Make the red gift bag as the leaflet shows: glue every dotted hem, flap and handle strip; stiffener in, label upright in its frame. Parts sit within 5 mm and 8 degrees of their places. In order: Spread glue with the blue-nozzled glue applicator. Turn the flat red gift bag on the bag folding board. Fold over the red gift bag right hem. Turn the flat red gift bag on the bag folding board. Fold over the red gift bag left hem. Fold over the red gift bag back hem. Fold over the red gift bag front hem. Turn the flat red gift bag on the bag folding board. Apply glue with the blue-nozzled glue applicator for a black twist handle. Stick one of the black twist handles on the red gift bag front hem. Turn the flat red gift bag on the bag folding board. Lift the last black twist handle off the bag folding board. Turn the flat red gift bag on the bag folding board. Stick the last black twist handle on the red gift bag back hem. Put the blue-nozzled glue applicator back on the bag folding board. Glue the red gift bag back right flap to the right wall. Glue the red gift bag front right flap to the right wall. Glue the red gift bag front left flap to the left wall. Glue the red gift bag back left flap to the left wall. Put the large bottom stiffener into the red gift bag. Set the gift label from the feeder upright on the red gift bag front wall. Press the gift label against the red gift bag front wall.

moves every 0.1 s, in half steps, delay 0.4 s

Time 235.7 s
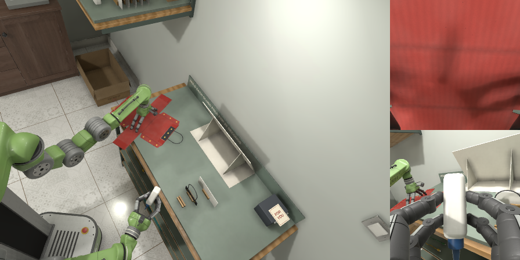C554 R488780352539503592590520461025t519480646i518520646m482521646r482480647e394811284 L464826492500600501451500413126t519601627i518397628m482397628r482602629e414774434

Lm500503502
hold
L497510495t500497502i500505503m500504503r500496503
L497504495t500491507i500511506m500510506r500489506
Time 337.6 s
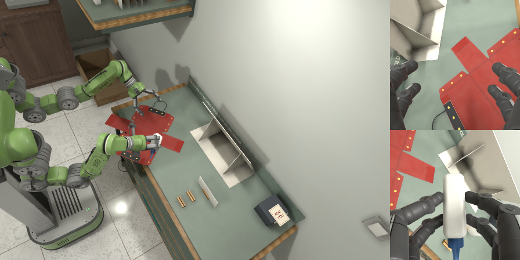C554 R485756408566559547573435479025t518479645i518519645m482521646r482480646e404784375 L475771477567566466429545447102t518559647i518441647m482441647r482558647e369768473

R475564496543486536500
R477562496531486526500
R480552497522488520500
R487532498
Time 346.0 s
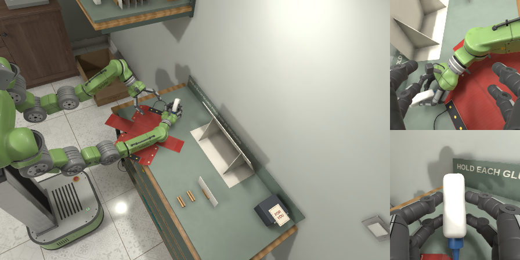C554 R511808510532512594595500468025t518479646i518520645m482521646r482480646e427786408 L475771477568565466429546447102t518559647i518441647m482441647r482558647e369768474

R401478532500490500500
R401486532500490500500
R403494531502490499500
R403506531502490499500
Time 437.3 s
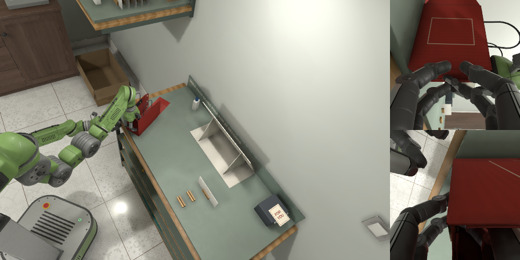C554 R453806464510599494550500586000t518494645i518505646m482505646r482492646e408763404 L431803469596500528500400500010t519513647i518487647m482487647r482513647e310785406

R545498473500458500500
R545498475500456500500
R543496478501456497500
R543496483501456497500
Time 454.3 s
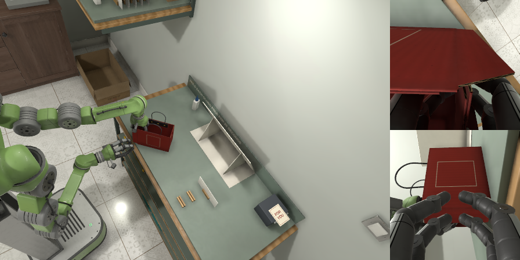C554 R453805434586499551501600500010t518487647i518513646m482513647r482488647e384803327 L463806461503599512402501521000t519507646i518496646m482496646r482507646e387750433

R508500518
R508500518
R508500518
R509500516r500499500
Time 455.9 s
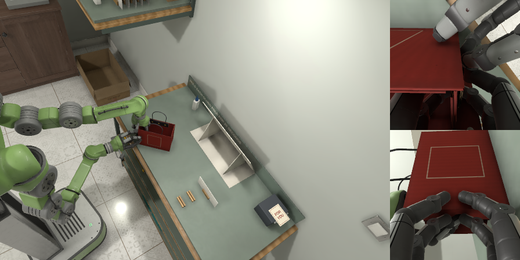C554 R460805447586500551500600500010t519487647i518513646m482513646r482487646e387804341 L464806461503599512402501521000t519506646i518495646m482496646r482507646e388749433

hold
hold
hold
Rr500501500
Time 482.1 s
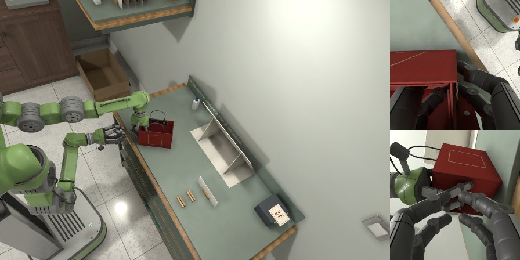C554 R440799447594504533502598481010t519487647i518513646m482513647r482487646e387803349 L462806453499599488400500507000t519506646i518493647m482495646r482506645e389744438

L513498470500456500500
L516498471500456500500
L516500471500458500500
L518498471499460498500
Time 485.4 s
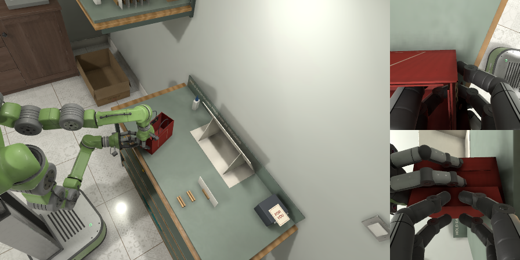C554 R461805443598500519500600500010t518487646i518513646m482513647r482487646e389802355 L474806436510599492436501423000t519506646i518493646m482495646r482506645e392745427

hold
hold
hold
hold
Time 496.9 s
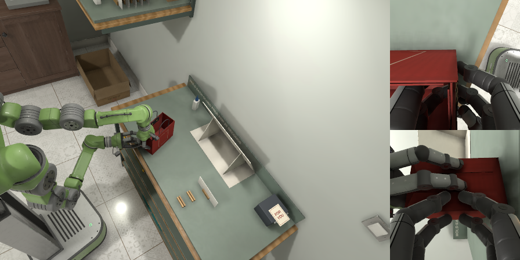C554 R463805443598500519500600500010t519487647i518513646m482513647r482487646e389802355 L475806436511599492436501423000t519506646i518493646m482495646r482506645e392745427

Ri500499500
hold
hold
hold
Rm500501500
hold
Ri500499500
Rt499499500
Rr500499500
Rm500501501
hold
hold
hold
hold
hold
Rm500502500
Rm500502500
Rm500502501 Li500530482m500533477
hold
hold
Rt500500501
hold
hold
Rm500502501
hold
Rt500499500
hold
hold
hold
Ri500501500
Rt500499500
hold
hold
hold
Rt500499501
hold
hold
hold
Rm500501501
hold
Rt500498500
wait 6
Rt499500501i500500501
Rm500502500
hold
hold
hold
hold
hold
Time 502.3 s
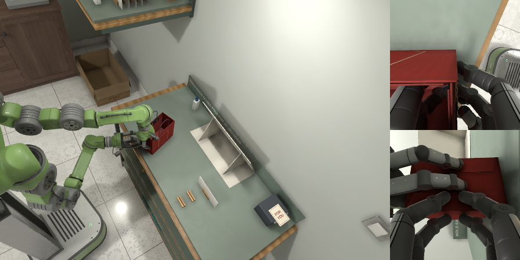C554 R463805443598500519500600500010t518487647i518513647m482513647r482487646e389802355 L475806436511599492436501423000t519506646i518493646m482495646r482506645e392745427

hold
hold
Rt500499500
Rm500501501
Ri500501500
Rm500501501
hold
Ri500501500
hold
hold
Ri500501500
hold
Rt500501500
Rt500501500 Lm500533476r500476487
Ri500499500
hold
hold
hold
hold
Rt499500500m500501501
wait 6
Rm500501500
hold
Rt500500499
hold
Ri500501500
hold
Rt500501500i500497499m500497499r500503499
Rt500505499i500492497m500492497r500508497
Rt500506498i500490496m500490496r500510496
hold
Rt500496502i500507503m500506503r500494503
Rt500495503
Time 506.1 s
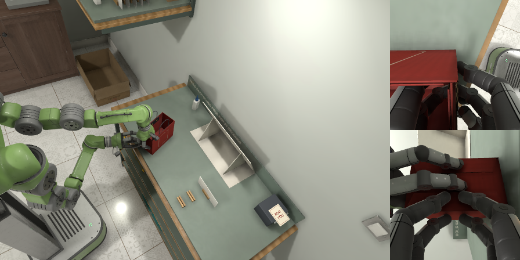C554 R463805443598500519500600500009t518487646i518512646m482513646r482487646e389802355 L475806436510599492436501423000t519506646i518493646m482495645r482506645e392745427

R496500500t500494503 L493504499
R490498499t500494502m500505502r500495502 L493500499
R483496498i500503501m500505501r500496501 L495498498
R475494496i500501501
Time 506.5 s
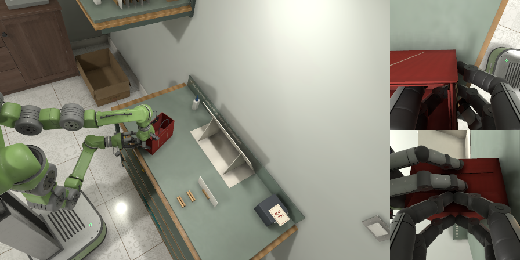C554 R464805443598500519500600500000t518491645i518506644m482507644r482493644e389802355 L475806436510599492436501423000t519506646i518493646m482495645r482506646e392745427

R464492493t500501500i500501500m500501500r500500499 Lr500474486
R453488489t500502499i500500499m500499500r500501500
R461490492t500502499r500501500
R479494496
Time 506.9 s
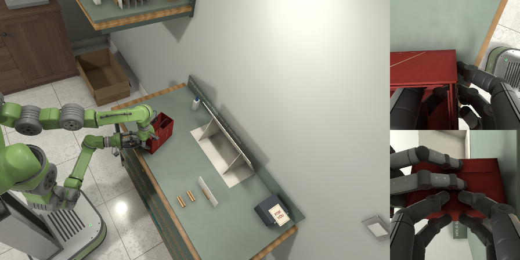C554 R462805443598500519500600500012t519485647i518513647m482513647r482487647e389802355 L474806436510599492436500423000t519506646i518493647m482496645r482507646e392745427

Rt500501500
hold
Ri500500501
hold
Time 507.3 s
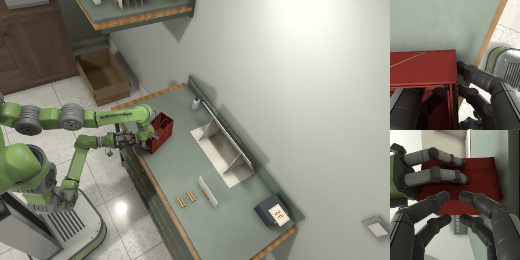C554 R454803441598500519500600500011t519486647i518513646m482514647r482487647e388802352 L474806436510599492437500423000t519506646i518493647m482496645r482507646e392745427

R497500495 L496498500500502500500
R486508476500496500500 L490498503500510500500
R477518455501494502500 L484498509500520500500
R474520448501494502500 L477498513500528500500
R477516455501494502500 L473498517500536500500
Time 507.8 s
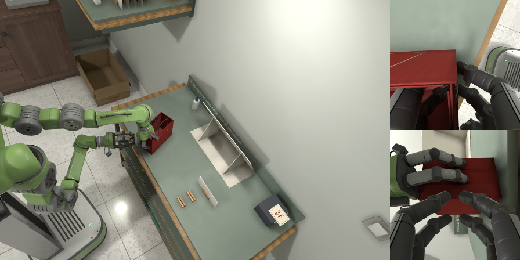C554 R453803441598500519500600500011t519487647i518514647m482514647r482487647e388802352 L474806436510599492437500423000t519506646i518493647m482496645r482507646e392745427

R487510473 L471498523500542500500
L472498527500544500500
L474500531500544500500
L475500532500544500500
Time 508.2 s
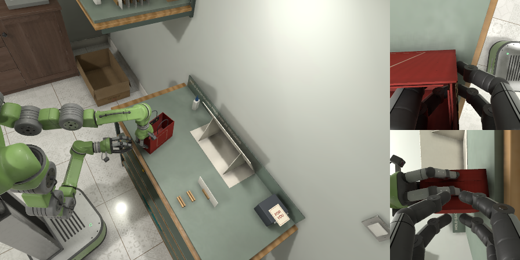C554 R450807434597501523499600500010t519487647i518513647m482514647r482487647e387803342 L472806437509599491427500432000t519506646i518493647m482496645r482507646e390746428

L475500532501544502500i500530483m500532477r500473485
L476498531501544502500
R497498499 L479498532500544500500
L481498536500544500500
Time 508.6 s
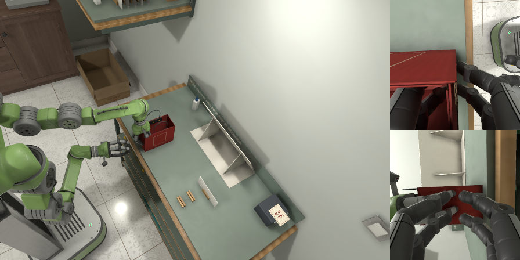C554 R448808430597502524498600500010t519487647i518513647m482514647r482487647e387802338 L466806443506599489409501458000t519506646i518493647m482496645r482507646e388748432

L482498537500544500500
L484498534500544500500
L484498534502544499500
Re502500503 L486498533502544499500e507504517
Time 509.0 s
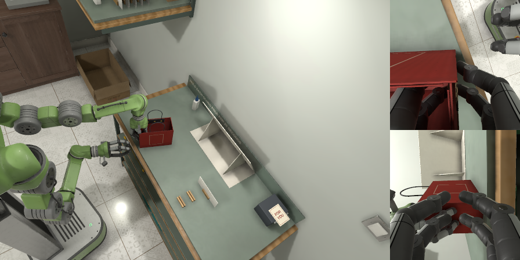C554 R448808430597502524498600500010t519487647i518513647m482514647r482487647e387802338 L462806450502599488400500490000t519506646i518493647m482496645r482507646e387749435

L488500532500544500500e508500518
Re500502500 L490498531500544500500e510496517
L489498529501546502500
L490498528502544499500
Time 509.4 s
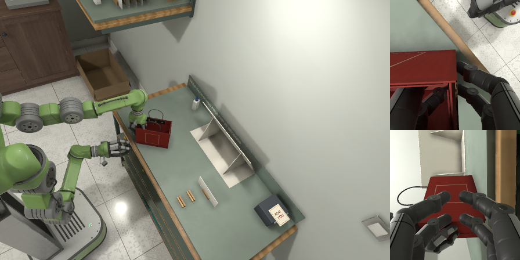C554 R448808431597502524498600500010t519487647i518513647m482514647r482487647e387802338 L459806458498599488403501523000t519506646i518493647m482496645r482507646e387748439

L491498525502544499500
L491498521500544500500
L487498514500540500500
L483498507502534499500
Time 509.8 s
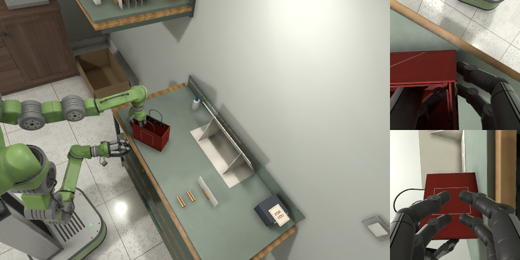C554 R448808431597502524498600500010t519487647i518513647m482514647r482487647e387803338 L456806465493599489416500554000t519506646i518493647m482496645r482507646e389748443

L483500503502528499500
L487500501500522500500
L491498500500512500500
hold
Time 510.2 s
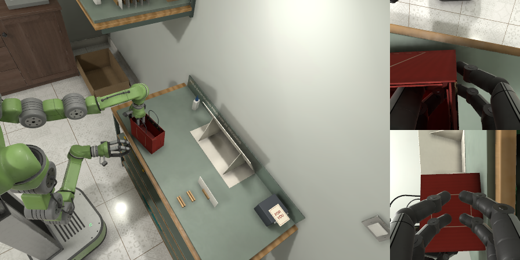C554 R448808431597502524498600500010t519487647i518513647m482514647r482487647e387803338 L455806470491599492437501578000t519506646i518493647m482496645r482507646e389748445

hold
hold
Lt500488494i500516492m500518490r500485493
Lt500499500i500501500m500501500r500499500
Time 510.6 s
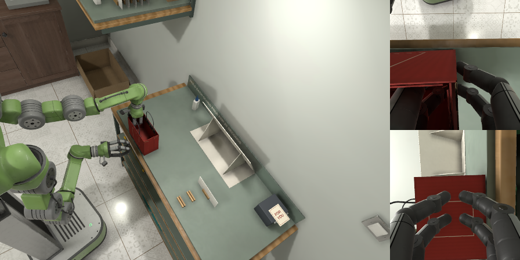C554 R448808430597502524498600500010t519487647i518513647m482514647r482487647e387803338 L452806470490599494450500587000t519506646i518493647m482496645r482507646e388750444

Lt500501500i500499500m500499500r500501500
L497500499t500501500i500499500m500499500r500501500
Lt500502499i500499499m500499499r500501499
Lt500502499i500498499m500498499r500502499
Lt500509500i500491500m500491500r500509500
Lt500513501i500486500m500485501r500514501
Lt500511500i500489500r500511501
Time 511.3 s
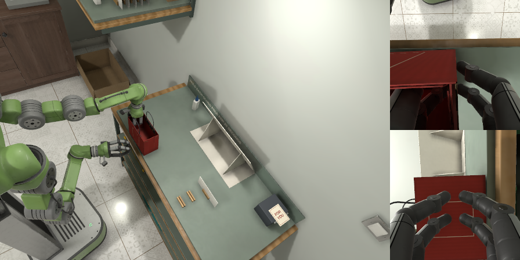C554 R448808430597502524498600500010t519487647i518513647m482514647r482487647e387803338 L452806471490599494450500587002t519508647i518490647m482493646r482509647e388750444

hold
hold
hold
Lm500499500
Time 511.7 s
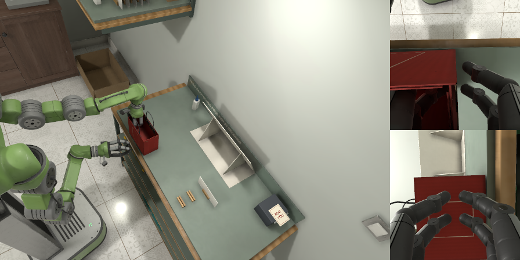C554 R448808431597502524498600500010t519487647i518513647m482514647r482487647e387803338 L452806471490599494450500587023t519519647i518481647m482483646r482519647e388750444

hold
L497480499501500497500
L501448502503496494500
L502424503503494489500
L500416504500494484500
L500418504498492480500
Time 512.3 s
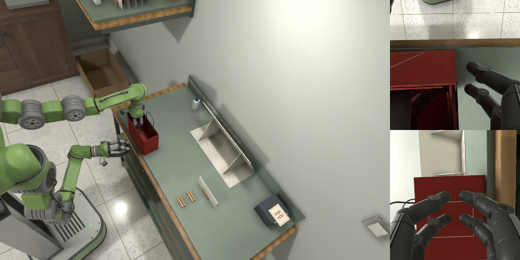C554 R448808430597502524498600500010t519487647i518513647m482514647r482487647e387803338 L452806471490599494450500587030t519523646i518477647m482477647r482522647e388750444

L501418506496492480500
L497426511495494482500
L487440518495498487500
Re501498502 L480448522495500491500e482462517
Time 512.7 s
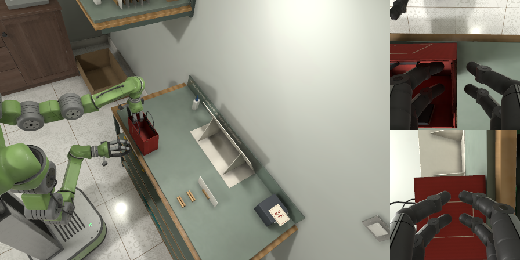C554 R448808430597502524498600500010t519487647i518513647m482514647r482487647e387803338 L453792471498600495448503585030t519523646i518477647m482477647r482522647e385746444

L479446521495500491500
L480438509491502484500
L484436493488504475500
L487438484488502475500
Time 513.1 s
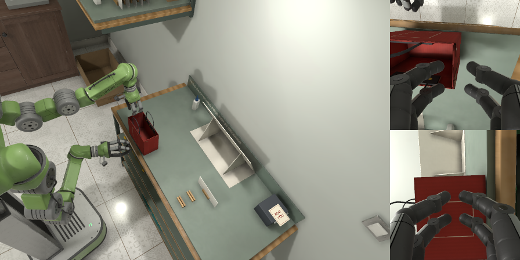C554 R448808430597502524498600500010t519487647i518513647m482514647r482487647e387803338 L453777474512599492445513583030t519523646i518477647m482477647r482522647e381741446

L490446485492502482500
L494464490494502490500
L497484495
hold
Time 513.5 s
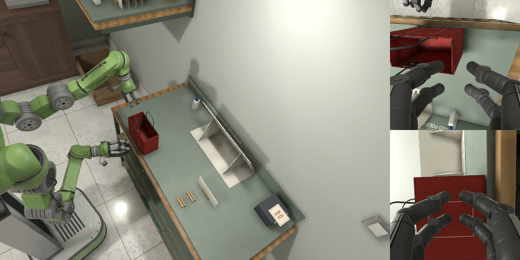C554 R448808431597502524498600500010t519487647i518513647m482514647r482487647e387802338 L450764476524596486449524582030t519523646i518477647m482477647r482523647e375736448

hold
hold
B500497500
B500489500
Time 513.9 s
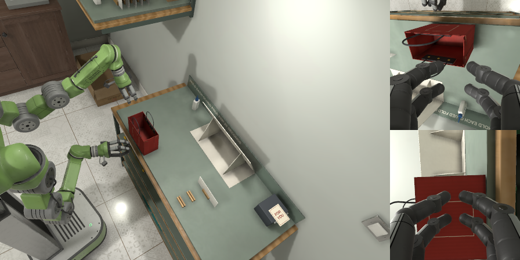C554 R448808431597502524498600500010t519487647i518513647m482514647r482487647e387802338 L449756474532593482452533581030t519523646i518477647m482477647r482523647e371734448

B500477501
B500465501
L509498488 B500454501
B500447501
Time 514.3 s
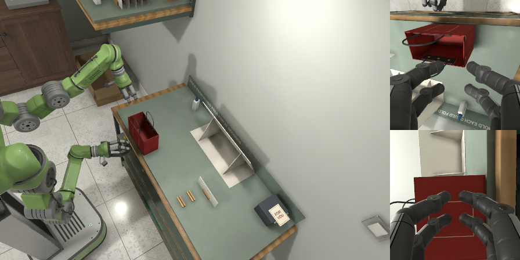C554 R448808430597502524498600500010t519487647i518513647m482514647r482487647e388802338 L449756474532593482452533581030t519523646i518477647m482477647r482523647e372734448

B500442501
B501440501
B501442502
B500445502
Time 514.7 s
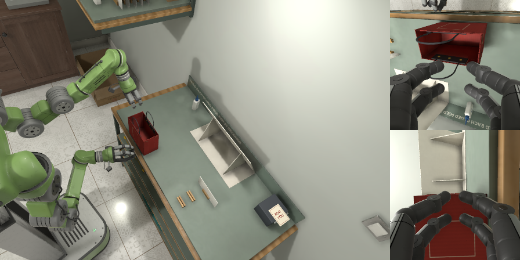C554 R457808421597502524498600500010t519487647i518513647m482514647r482487647e397802328 L458756464532593481452533581030t519523646i518477647m482477647r482523647e381734438

B500450501
B500458501
B500468501
B500480500
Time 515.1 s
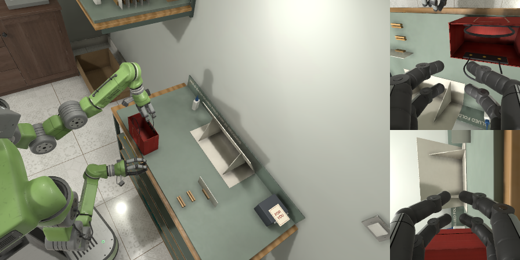C554 R475808403597502525498600500010t519487647i518513647m482514647r482487647e415802311 L476756446532593482451533581030t519523646i518477647m482477647r482523647e398734420

hold
hold
hold
hold
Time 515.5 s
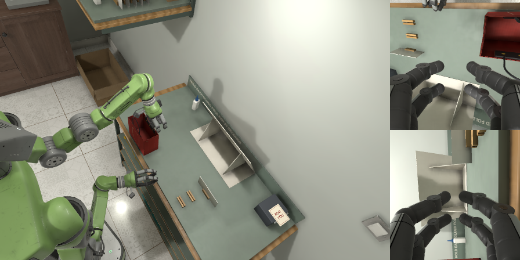C554 R489808389597502525498600500010t519487647i518513647m482514647r482487647e428802297 L489756432532593482451532581030t519523646i518477647m482477647r482523647e411734407

hold
hold
hold
hold
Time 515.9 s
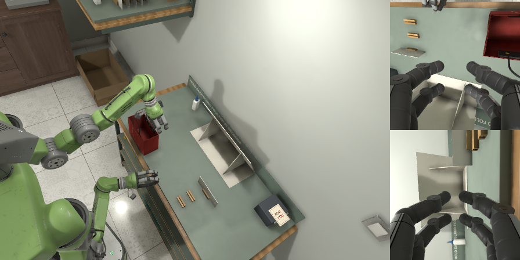C554 R489808389597502525498600500010t519487647i518513647m482514647r482487647e429802296 L489756433532593482451533581030t519523646i518477647m482477647r482523647e412734406

hold
R525490491496500509500t500498500i500502500m500502500r500498500
R556478481490500519500t500492500i500508500m500507500r500492500
R580470472483500535500t500487500i500513500m500513500r500487500
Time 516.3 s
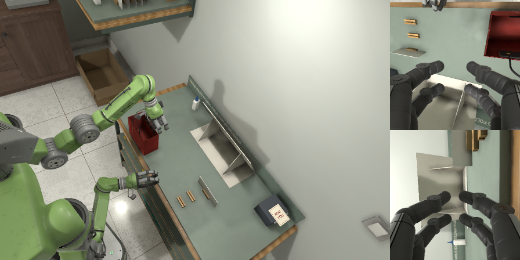C554 R490808389597502525498600500010t519487647i518513647m482514647r482487647e429802296 L490756432532593482451533581030t519523646i518477647m482477647r482523647e412734406

R590466468476498548500t500488500i500512500m500512500r500487500
R588464469473496558500r500492500
R583464472471494564500
R577464478471492567500
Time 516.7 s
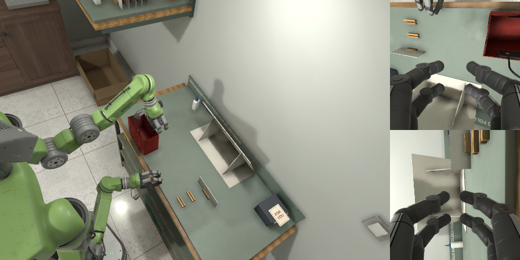C554 R495806387596509525491600497016t519484647i518516647m482516647r482485647e429802294 L490756432532593482451533581030t519523646i518477647m482477647r482523647e412734406

R572470481471490567500
R570470482472488568500
R572470478473486567500
R573470475477488561500
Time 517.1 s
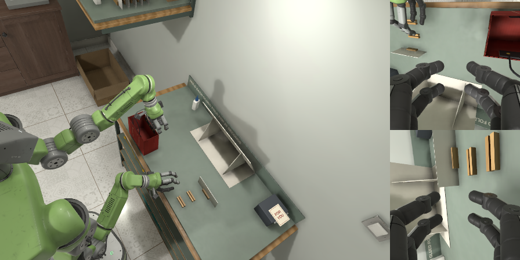C554 R514801380583551521453586478039t519472647i518527647m482527647r482473647e430799303 L490756432532593482451533581030t519523646i518477647m482477647r482523647e412734406

R573472475480488555500
R572474476483490548500
R572476476487490542500
R564478478491492533500
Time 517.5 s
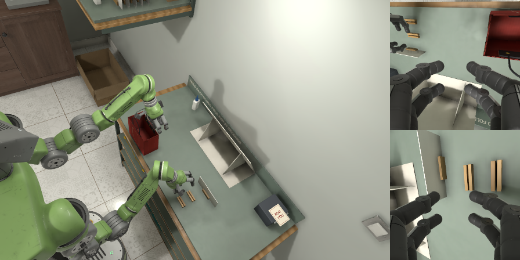C554 R529796376547587512422548459039t519472647i518528647m482528647r482472647e454785325 L490756432532593482451533581030t519523646i518477647m482477647r482523647e412734406

R552482483495496524500
R533490489498498513500
R510496494
Re499484503
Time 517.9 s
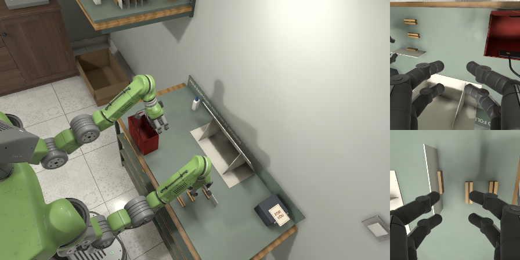C554 R545790371512599503415511449039t519472647i518528647m482528647r482472647e478761332 L490756432532593482451533581030t519523646i518477647m482477647r482523647e412734406

Re498486501
Re499486503
Re500490504
Re502490503
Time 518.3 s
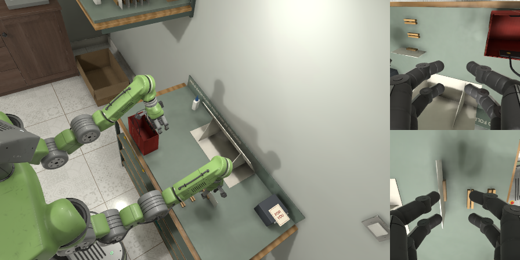C554 R553788367500600500415500447039t519472647i518528647m482528647r482472647e488750333 L490756432532593482451533581030t519523646i518477647m482477647r482523647e412734406

Re502490503
R497498499
Re502488503
R498500501t500503500i500496500m500497500r500503500
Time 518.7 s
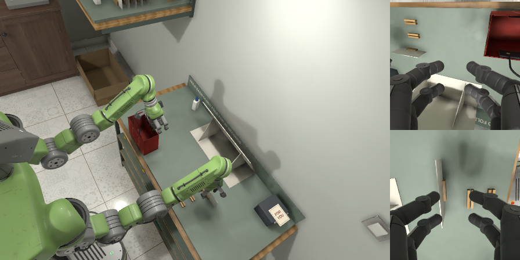C554 R553788368500600500415500447039t519472647i518528647m482528647r482472647e488750333 L490756432532593482451533581030t519523646i518477647m482477647r482523647e412734406

R509514504t500509500i500494500m500494500r500509500
R522530511t500506500i500494500r500505500
R530542513t500506500i500494500m500494500r500506500
R530548513t500504500i500494500m500494500r500505500
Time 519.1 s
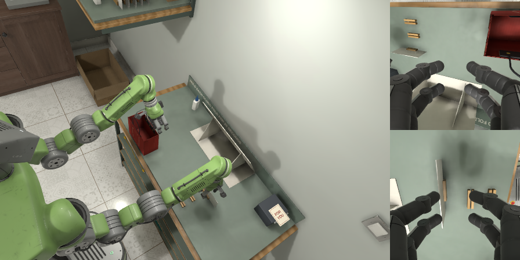C554 R553788368500600501415501447039t519472647i518528647m482528647r482472647e488749333 L490756432532593482451533581030t519523646i518477647m482477647r482523647e412734406

R521548509t500504499i500495499m500495499r500505499
R510546506499502498500t500509497i500488496m500488496r500512496
R501540502t500501500i500499500m500499500r500501500
R497536499t500498501
